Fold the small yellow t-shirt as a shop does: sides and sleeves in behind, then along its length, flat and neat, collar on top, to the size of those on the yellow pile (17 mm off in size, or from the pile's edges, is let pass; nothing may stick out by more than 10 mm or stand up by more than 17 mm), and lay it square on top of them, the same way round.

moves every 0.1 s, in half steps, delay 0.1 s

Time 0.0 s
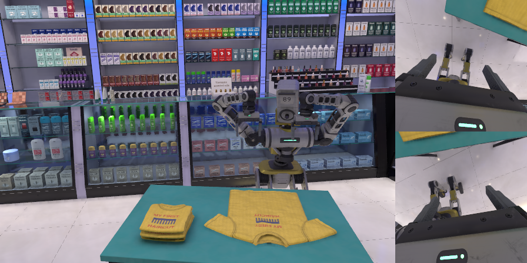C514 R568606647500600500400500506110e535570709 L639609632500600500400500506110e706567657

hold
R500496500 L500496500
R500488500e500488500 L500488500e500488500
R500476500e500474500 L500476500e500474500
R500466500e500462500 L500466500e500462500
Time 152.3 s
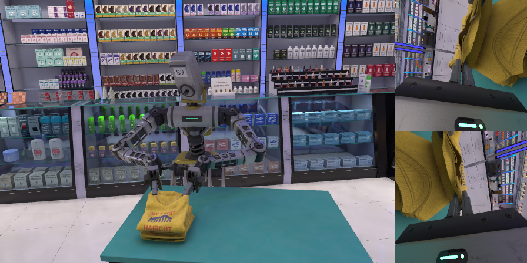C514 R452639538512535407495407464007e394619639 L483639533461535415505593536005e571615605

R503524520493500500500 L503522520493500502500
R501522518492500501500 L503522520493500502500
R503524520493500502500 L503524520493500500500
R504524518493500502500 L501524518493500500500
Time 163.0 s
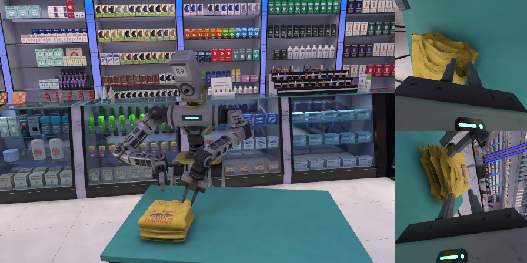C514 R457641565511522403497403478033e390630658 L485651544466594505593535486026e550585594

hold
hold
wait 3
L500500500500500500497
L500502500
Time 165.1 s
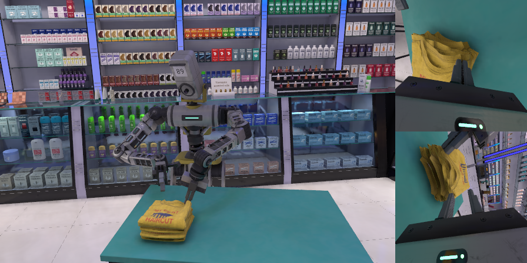C514 R457641565511522403497403478033e390630658 L485652544466594505593534486002e550585594

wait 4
L500498500500496500500
L500496503499490502500
L502494504500482503500
L505494504500478503500
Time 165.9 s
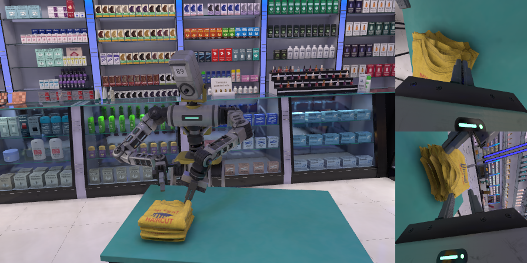C514 R457641565511522403497403478033e390630658 L485651544465594503593535490002e552585594

L504494505500478503500
L504494505500476503500
L501496506500476503500e519482502
L502496507500478503500
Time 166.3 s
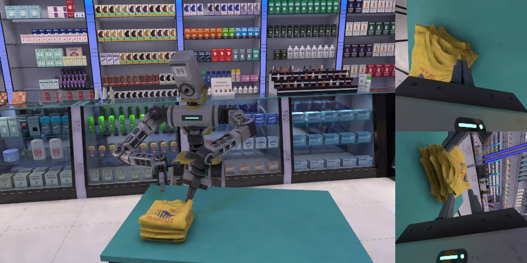C514 R457641565511522403497403478033e390630658 L485650545463593496592537509002e558581594

L502498507500482500500
L502498504500486500500
hold
hold
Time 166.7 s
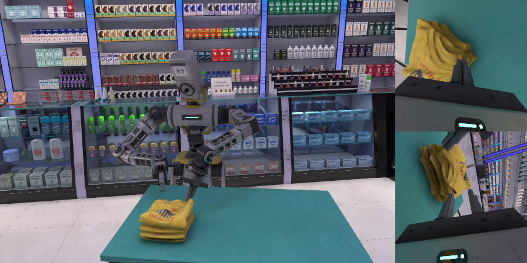C514 R457641565511522403497403478033e390630658 L486649546463593493591537518002e560579594

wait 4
R500500497
R500500490
R499500482
R499500472
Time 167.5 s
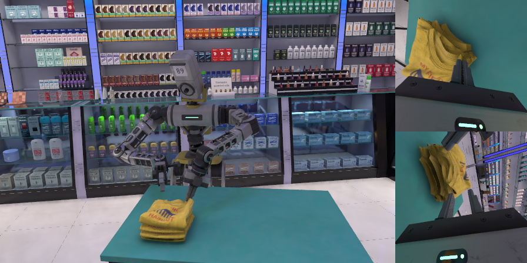C514 R457641564511522403497403478033e390630657 L486649546463593493591537518002e560579594

R497500465
R496500462
R498500463
R498500463
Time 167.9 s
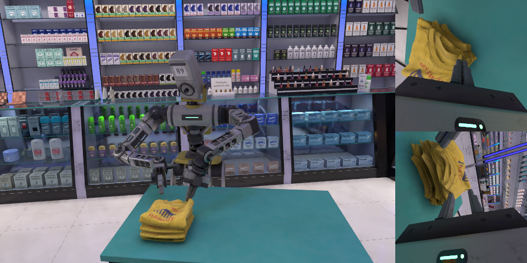C514 R456641558511522403497403478033e392629654 L486649546463593493591537518002e560579594

R498502463
R496504459
R496506459
R497510468
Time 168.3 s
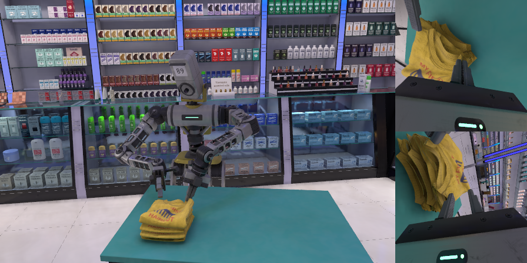C514 R455642548511521403497403478033e395629649 L486649546463593493591537518002e560579594

R496514479
R498520489
R500524497
R500516500 L500500500499498504500
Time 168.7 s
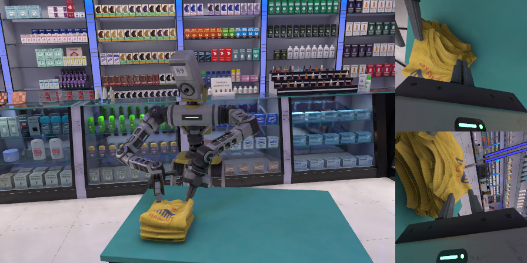C514 R455645544511522403497403478033e397629648 L486649546463593493591537518002e560579594

R497506500 L497500500499498512500
R496500502 L496500502497500518500
R495500504 L494500501495500524500
R495500504 L494498501495500526500
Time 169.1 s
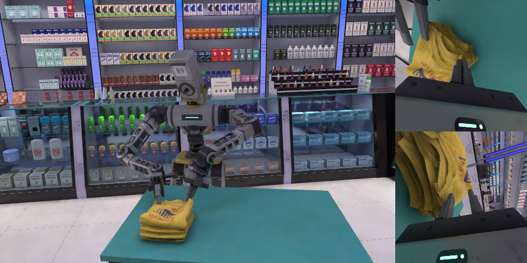C514 R454647544511522403497403478033e397630649 L485650546457590491588544518002e563581595

R494500501 L494500501495500526500
R494500501 L493500500495500526500
R494500501 L492500501495500526500
R496500502 L493500502493500525500e527524511
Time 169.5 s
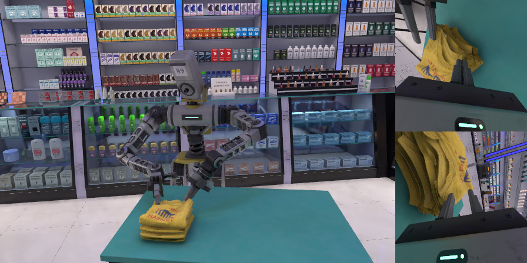C514 R453647545511522403497403478033e396630649 L484649547439578488576563515002e572589598

R496500502e493498500 L493500502493500525500
R494500501e494494501 L494500501495500526500
R494500501e496494502 L494500501495500526500
R495504504 L494502501495500526500
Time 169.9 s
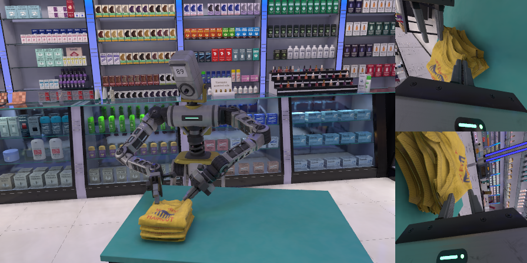C514 R452646545511521403497402478033e395629649 L482649547427566485565575513002e576593600

R493500502 L493500502495500526500
R494500501 L493502502495500526500
R496500502 L493502502495500524500
L496502502496500519500
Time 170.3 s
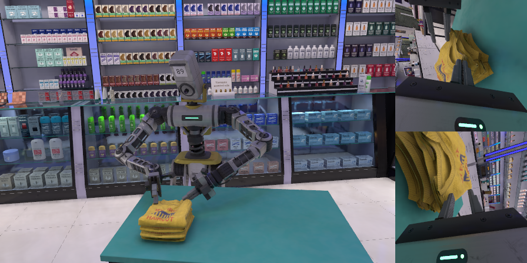C514 R451647545511522403497403478033e394629650 L481649547415550483549586510002e579604604

R497500500 L497500500496500515500
hold
hold
hold
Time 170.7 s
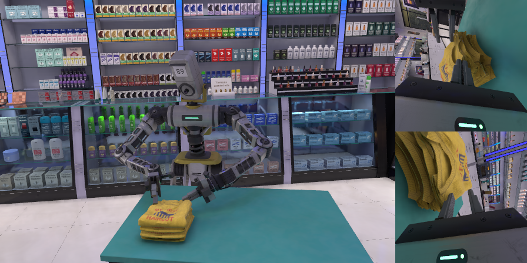C514 R450647545511522403497403478033e394629650 L480650547410541482540591508002e579611607

hold
L497498500500500500512e498508503
L496494499e498508503
Le498508503
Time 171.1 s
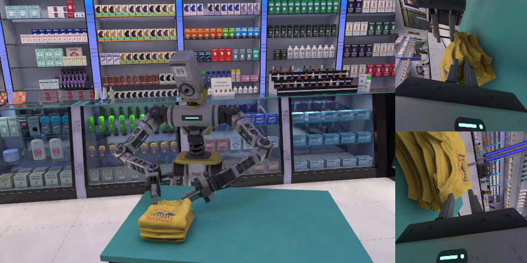C514 R450647545511522403497403478033e394629650 L480649547410541482540591508014e579612607

L497500500500500500506
hold
L498498499
hold
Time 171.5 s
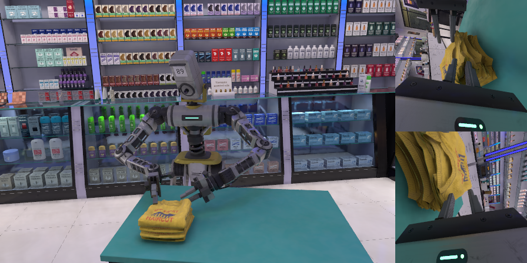C514 R450647545511522403497403478033e394629650 L479649547411541482540591508020e579613608

L500498500
L502498501
L505498504
L512496507
L517494510
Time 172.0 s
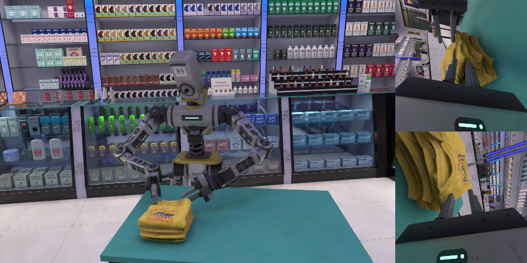C514 R450647545511522403497403478033e394629650 L480648548410541482540591508020e580612608

R500496500 L520492510
R500492500 L520490507
R500486500 L520486503
R500480500 L521482498
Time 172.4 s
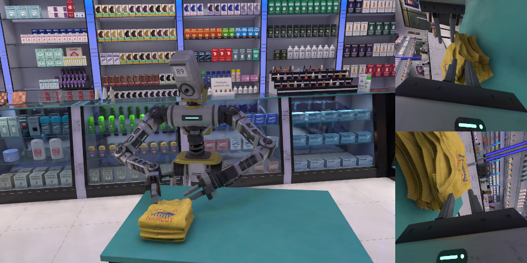C514 R450646545511522403497403478033e394629650 L484647550411541482540591508020e583611609

R500478497 L520480493
R498480496 L519478492
R499482494 L513480492
R502482491 L508480493
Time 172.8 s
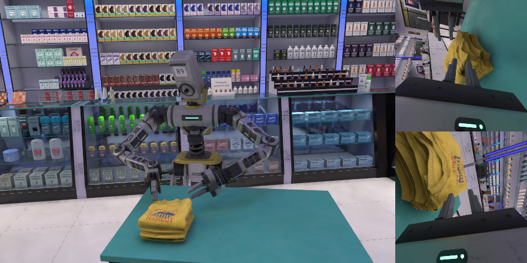C514 R450642545511522403497403478033e393627649 L488643549411541482540591508020e586609610

R504482488 L502484491
R505486486 L498486486
R506486482 L493488480
R507486480 L490488477
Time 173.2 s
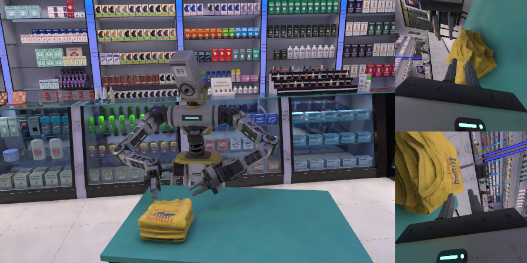C514 R451638543511522403497403478033e393625647 L489639547411541482540591508020e586608610

R508488479 L490492477
R508490479 L488492479
R506494482 L490494483
R504498488 L493498490
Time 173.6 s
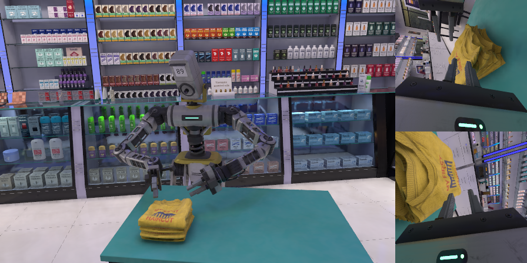C514 R452636538511522403497403478033e395624643 L487637542410541482540591508020e582608607

R502498494 L496500495
hold
R500500500
hold
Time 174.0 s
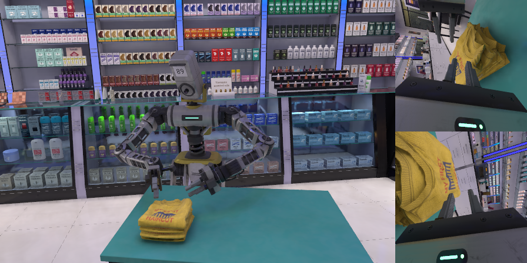C514 R453635537511522403497403478033e396624642 L486637540410541482540591508020e580608606

R500502500500500500468 L502500501500500500510
R503500500503500500500 L503500502
R503498500504498498500 L505500504
R507498498508498496500 L507502508
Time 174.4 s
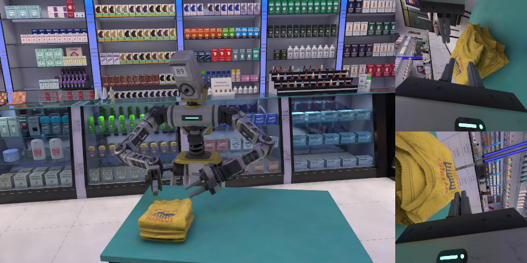C514 R454635536512523403496403476000e396623641 L486637541410541482540591508030e581608606

R509498494514498495500 L510502513500500503500
R513496492518496493500 L513502512
R516496492522494491500 L513502512e517496508
R519498492526494489500 L510504510
